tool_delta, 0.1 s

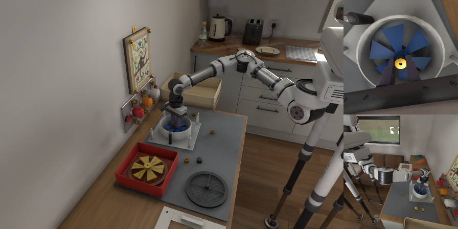R 19 729 967, 0 100 1, -73 0 69, 22. Base. Camera 798, 0 57 82, 100 0 0

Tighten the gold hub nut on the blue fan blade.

R500500500500500500515 B500500500
